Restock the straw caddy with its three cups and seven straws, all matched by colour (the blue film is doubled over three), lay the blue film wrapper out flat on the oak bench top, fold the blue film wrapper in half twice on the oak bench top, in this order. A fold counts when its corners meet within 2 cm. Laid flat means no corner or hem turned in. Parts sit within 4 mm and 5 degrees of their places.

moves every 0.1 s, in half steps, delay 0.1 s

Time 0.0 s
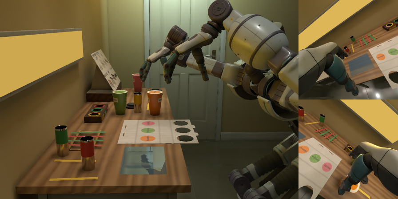C514 R510568634500600500401500488119t521486652i530630654m506630655e556552745 L535546514500600500599500512119t521514652i530370654m506370654e626553444

hold
B505502497
B516506490
B531511481
B543515474
B550517471
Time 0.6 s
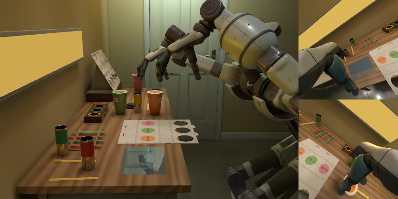C514 R501567637499600500400499493119t521486652i530630654m506630655e552552745 L520546516499600499600501507119t521514652i530370654m506370654e607553441

B549517472
B541514476
B528509483
B512504492
hold
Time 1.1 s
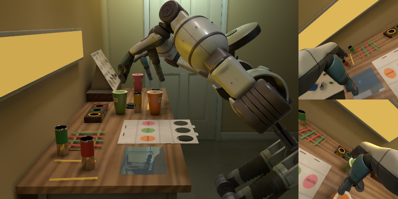C514 R483569641500600500400500500119t521486652i530630654m506630655e544552746 L493547520500600500600500499119t521514652i530370654m506370654e575553439

hold
hold
hold
hold
hold
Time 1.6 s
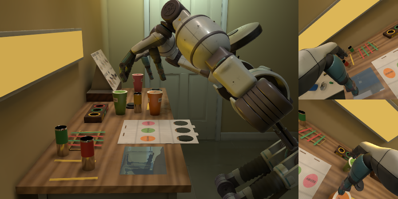C514 R484568641500600500400500500119t521486652i530630654m506630655e545552746 L495547520500600500600500499119t521514652i530370654m506370654e577553439

hold
hold
hold
hold
hold
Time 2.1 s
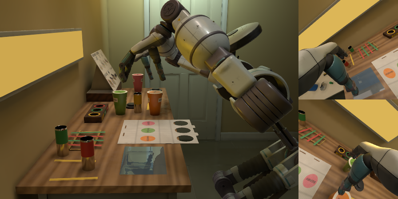C514 R484568641500600500400500500119t521486652i530630654m506630655e545552746 L495546520500600500600500499119t521514652i530370654m506370654e576553439

Li502500500m501500500
Li503500500m502500500
Li503500500m503500500
hold
hold
hold
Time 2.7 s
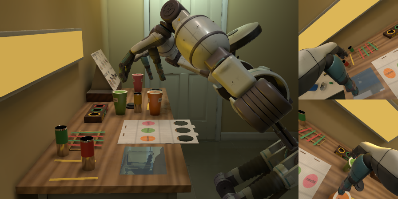C514 R484568641500600500400500500119t521486652i530630654m506630655e545552746 L495546520500600500600500499119t521514652i533371654m509370654e576553439

hold
R503492514 L488508493500494500500t500499500i500504501m500501500
R507484530500498500500 L472518485500488500500t500496501i500508501m500505500
R514476561500496500500 L449534473500478500500t500492501i500510501m500508500
R520472588500494500500 L427548461500470500500t500490501i501510500m500510500
R525476608500492500500 L415556454500464500500t500489501i501510500m500511500
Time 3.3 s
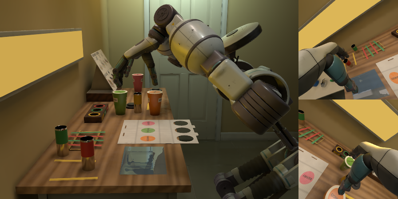C514 R487563653499600500400499497119t521486652i530630654m506630655e554554753 L485553514500600500599500514106t522506653i533382655m509378654e574555440

R527484616500490500500e603524565 L410560451497460501500t500490500i500510500m500511500e472508511
R529492620499490497500e611526560 L407562449497458501500t500489500i500510500m500511500e465504514
R529496620499492497500 L405560448499458502500t500489500i500511500m500511500e461504518
R527500619500492500500 L405562448499458502500t500489500i500504500m500511500
R528502617500492500500 L407564449497460501500t500497500i500504500m500505500
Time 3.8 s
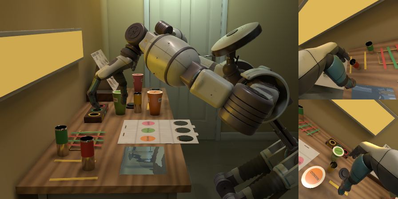C514 R495561685500600500401500489119t521486652i530630654m506630655e583563768 L460569501501600501586499550073t522490653i534397655m509395654e564557444

R526498613500494500500 L417566452496462502500t500497500m500504500
R523500602501494498500 L430568461498466503500t500501500i500500499m500501500
R518500573501494498500 L455558474498476503500t500493500i500503500m500504500
R512500545 L478542486499488502500t499500500i500501500m500501500e491506504
R506500520 L494520494499496502500t500498500i500502500m500501500
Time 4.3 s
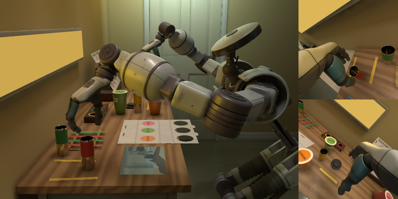C514 R501561708500600500401500483119t521486652i530630654m506630655e603568773 L444585492501600501571499570064t522485654i534400655m509400655e555561448

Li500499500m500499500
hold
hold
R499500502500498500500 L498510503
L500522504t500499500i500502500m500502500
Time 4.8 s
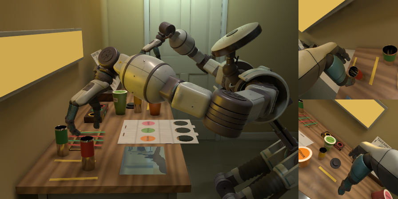C514 R501561709500600500401500483119t521486652i530630654m506630655e603568773 L444586492500600500571500570066t522485653i534399655m509399655e555561448

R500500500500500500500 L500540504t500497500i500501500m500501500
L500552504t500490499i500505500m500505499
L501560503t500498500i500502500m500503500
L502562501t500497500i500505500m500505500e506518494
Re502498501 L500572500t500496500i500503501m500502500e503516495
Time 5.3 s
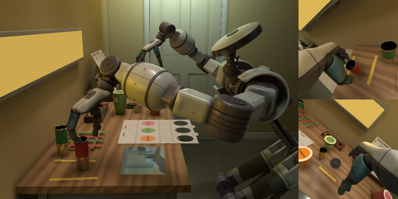C514 R502561710500600500401500483119t521486652i530630654m506630655e603568773 L444593493496600499571504571058t522480653i534399653m509404654e557565447

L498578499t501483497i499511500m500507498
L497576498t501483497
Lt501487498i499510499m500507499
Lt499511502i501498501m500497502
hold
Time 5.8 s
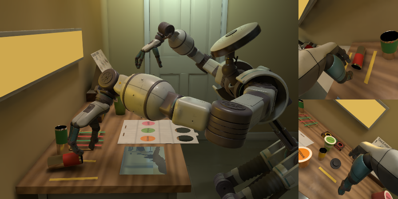C514 R501561709500600500402500483119t521486652i530630654m506630655e603568773 L443604493500600500571500570034t523465651i533410654m509411653e557567446

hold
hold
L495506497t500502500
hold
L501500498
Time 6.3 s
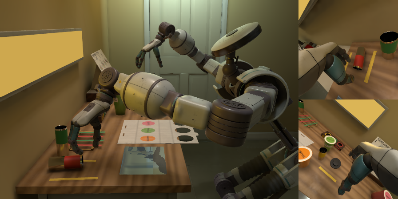C514 R501561709500600500401500483119t521486652i530630654m506630655e604568773 L443604493500600500571500570051t521478653i534406655m509406655e557567447

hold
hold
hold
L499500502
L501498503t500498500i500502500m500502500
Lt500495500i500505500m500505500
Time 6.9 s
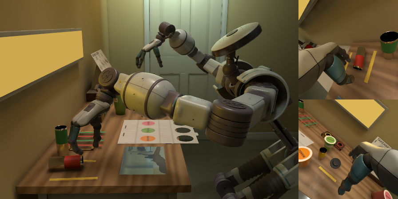C514 R501561709500600500401500483119t521486652i530630654m506630655e604568773 L444604493500600500571500570051t521478653i534407655m509407655e557567447

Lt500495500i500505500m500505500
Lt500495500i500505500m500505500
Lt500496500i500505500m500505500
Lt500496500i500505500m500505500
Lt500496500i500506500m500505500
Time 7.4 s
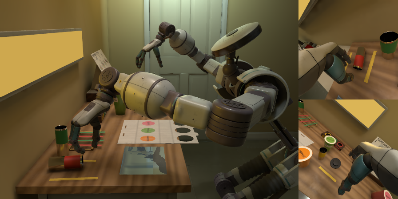C514 R501561709500600500401500483119t521486652i530630654m506630655e604568773 L444604493500600500571500570036t522471653i534415655m509415655e557567447

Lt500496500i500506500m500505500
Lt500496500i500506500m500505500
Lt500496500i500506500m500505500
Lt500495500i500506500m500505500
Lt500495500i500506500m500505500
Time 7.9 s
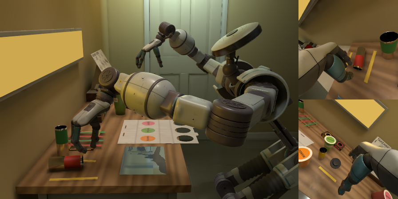C514 R501561709500600500401500483119t521486652i530630654m506630655e604568773 L444604493500600500571500570022t522465653i534424655m509422655e557567447

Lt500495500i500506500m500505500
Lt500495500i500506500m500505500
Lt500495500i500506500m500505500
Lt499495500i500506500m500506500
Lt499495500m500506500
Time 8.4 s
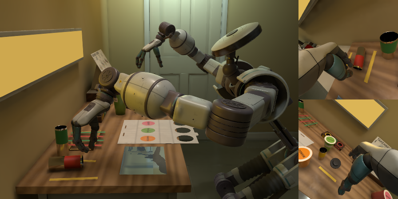C514 R501561709500600500401500483119t521486652i530630654m506630655e604568773 L444604493500600500571500570006t522458653i534433655m509430655e557567447

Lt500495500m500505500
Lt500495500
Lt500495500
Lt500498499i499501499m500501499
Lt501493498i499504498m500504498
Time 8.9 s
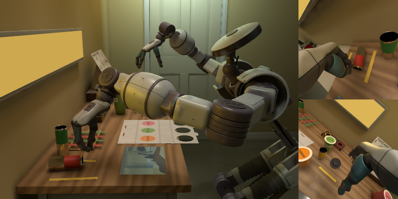C514 R501561709500600500401500483119t521486652i530630654m506630655e604568773 L444604493500600500571500570000t521451653i534436655m509436654e557567447

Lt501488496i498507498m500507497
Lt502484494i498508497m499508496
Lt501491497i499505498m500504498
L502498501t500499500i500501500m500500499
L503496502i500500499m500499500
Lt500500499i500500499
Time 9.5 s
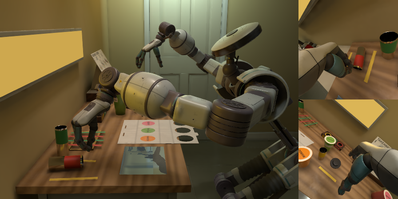C514 R501561709500600500401500483119t521486652i530630654m506630655e604568773 L444603494500600500571500570000t521450653i534437655m509437654e557567447

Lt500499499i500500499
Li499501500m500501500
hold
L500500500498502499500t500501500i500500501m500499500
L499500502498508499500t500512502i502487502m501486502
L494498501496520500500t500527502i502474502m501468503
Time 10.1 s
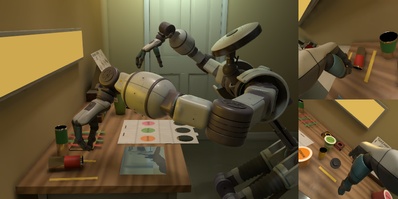C514 R501561709500600500401500483119t521486652i530630654m506630655e604568773 L444603494500600500572500569000t521451652i534435655m509436654e557567446

L492496502494534499500t500534501i501467500m500466501
L489494503492544497500i499479499m499477499
L489494503491548499500i498485498m499488498e518496490
L490494501491550499500t500505499i499493499m500495499e522496488
L490494501492552497500e518502490
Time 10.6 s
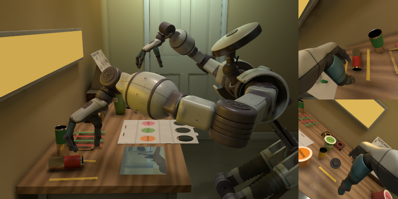C514 R501561709500600500401500483119t521486652i530630654m506630655e603568773 L441602494500600492592503540065t521485654i534401655m509399655e561567444

L489496503490552496500e514502492
L489494503491552499500e510500495
L489494503491550499500e514502492
L490494501491550499500e510500495
L490494501493552500500
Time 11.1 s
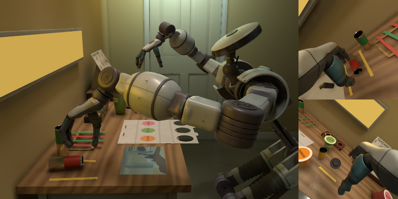C514 R501561709500600500401500483119t521486652i530630654m506630655e604568773 L438600494496598483600502492068t521486653i534398655m509398655e563567443

L492496502492552502500
L490496501491550504500
L490494501492550505500
L490494501494552506500
L493496500494552506500
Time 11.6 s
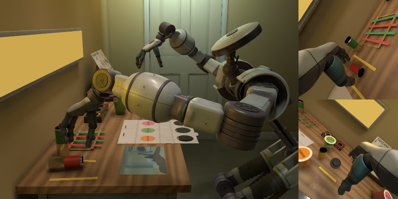C514 R501561709500600500401500483119t521486652i530630654m506630655e604567773 L435598495484596479584502446068t521486653i534398655m509397655e564569442

L491494499494550506500e493502503
L491494499493550507500e493500503
L490494501493552507500
L489494498493552507500
L489498498493550507500
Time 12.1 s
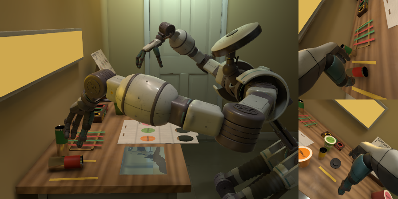C514 R501561709500600500401500483119t521486652i530630654m506630655e603568773 L432596495468593484549502413068t521486653i534398655m509397655e561570444

L492510497494548506500
L494518499496542507500
L494528499497530505500e486508508
L497526498498518503500
L500514500
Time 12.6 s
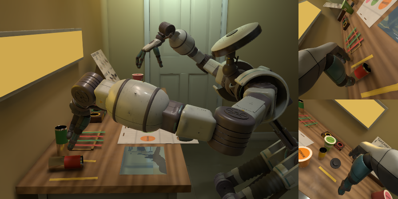C514 R501561709500600500401500483119t521486652i530630654m506630655e604567773 L430600495458591494514500401068t521486653i534398655m509397655e557573446

hold
hold
L500516496
L501534491t500496500i500502500m500502500
L501554491t500497500i500501500m500501500
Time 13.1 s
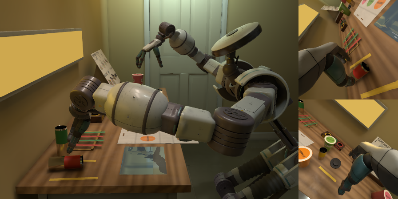C514 R501561709500600500401500483119t521486652i530630654m506630655e604568773 L430604495458591495513500401068t521486653i534398655m509398655e558575445

L500562493t500492500i500503500m500503500
L500556496t500499500i500501500m500501500
L501542498500498500500t500498500i500502500m500502500e508506495
L502522501t500502500m500502500
L500506500t500501500
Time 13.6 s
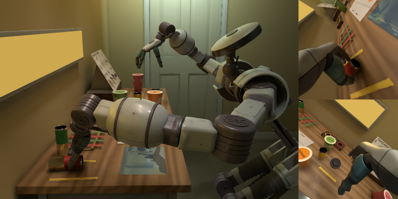C514 R501561709500600500401500483119t521486652i530630654m506630655e603568773 L430617493458591494514500401060t521481653i534401655m509400655e560578444

hold
Lt500499500i500502500m500502500
Lt500495500i500505500m500505500
Li500505500m500505500
Lt500496500i500505500m500505500
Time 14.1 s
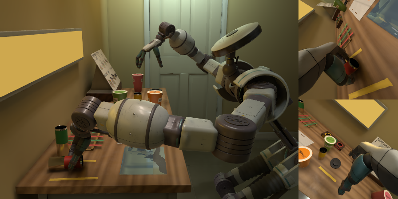C514 R501561709500600500401500483119t521486652i530630654m506630655e603568773 L430617493458591494514500401053t521479653i534405655m509406655e560579444

Lt500496500i500505500m500505500
Li500505500m500505500
Lt500496500i500505500m500505500
Lt500496500i500505500m500505500
Lt500501500i500501500m500501500
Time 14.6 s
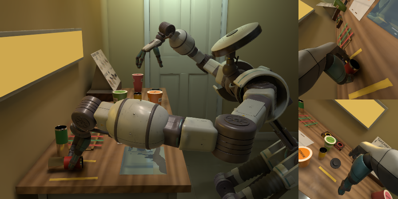C514 R501561709500600500401500483119t521486652i530630654m506630655e603568773 L430617493458591494514500401043t521475653i534412655m509412655e560579444

Lt501492498i499504499m500504498
Lt501482496i499508498m500507497
Lt502475494i499511497m500510496
hold
Li499512498m499512497
hold
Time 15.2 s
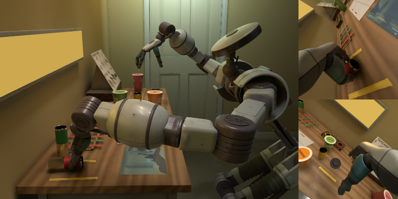C514 R501561709500600500401500483119t521486652i530630654m506630655e603568773 L430617493458591494514500401040t522473653i534413654m509413654e560579444

hold
L500482500
L502460501
L502428504503496495500
L504408509505490489500
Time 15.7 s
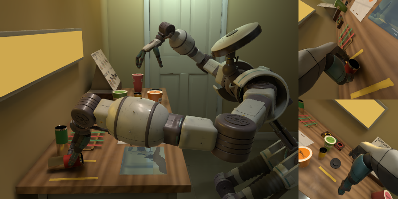C514 R501561709500600500401500483119t521486652i530630654m506630655e603568773 L430612493458591494514500401038t521472652i534413655m508416654e559576445

L508422517511478479500i498513496m500507497e484468511
L515456521516468470500e489472507
L516480524521462466500e495482504
L517488522521462466500
L517486522521464466500
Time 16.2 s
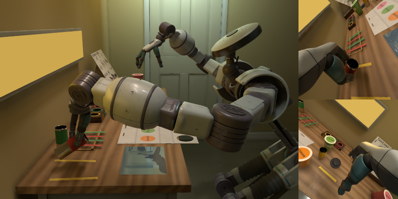C514 R501561709500600500401500483119t521486652i530630654m506630655e603568773 L434598499483598500540507409038t521472652i534413654m508416654e556570447

L518490523521464466500
L517490522520462468500
L518492521522462469500
L521492520526464469500
L522492521529464473500e526500485
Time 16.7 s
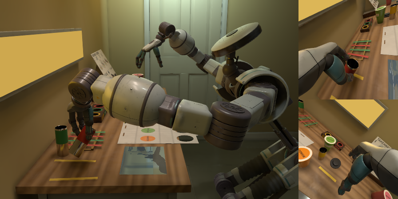C514 R501561709500600500401500483119t521486652i530630654m506630655e603568773 L441595505511598519570506429038t521472652i534413654m508416654e557570446

L522492521531462477500
L525492520534462479500
L526496519537462483500
L526494519539462487500
L528494520538464488500
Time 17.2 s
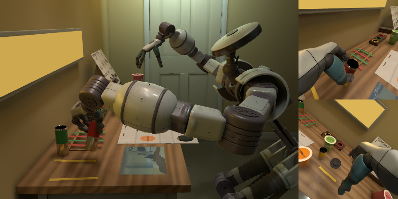C514 R501561709500600500401500483119t521486652i530630654m506630655e604568773 L447593512517583553591506460038t521472652i534413654m508416654e569573440

L528494520540464489500
L528494523540462489500
L529498521540462489500
L528506520539464491500
L524518518535466493500
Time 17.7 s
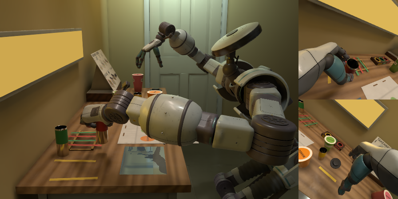C514 R501561709500600500401500483119t521486652i530630654m506630655e604568773 L454590519501558582600504496038t521472652i534413654m508415654e588576433

L518526513527474495500
L510534506517484499500
L503544502510492499500
L500548500503498499500
L500532500
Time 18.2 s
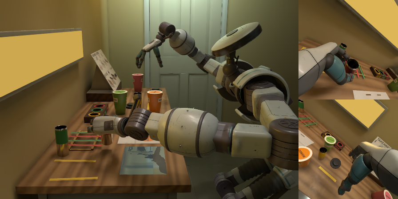C514 R501561709500600500401500483119t521486652i530630654m506630655e604568773 L457599522488542590599500514038t521472652i534413654m508415654e595578431

L500510500
L500500500
hold
L499500502498500499500
L499496506494500499500t504478496
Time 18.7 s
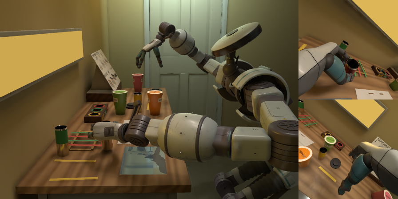C514 R501561709500600500401500483119t521486652i530630654m506630655e604567773 L457601522488542590599500513038t521472652i534413654m508415654e594578431

L498494511488500497500e490486501
L499494513483500497500
L497492512482500496500
L497494512483500497500
L497496512483500497500
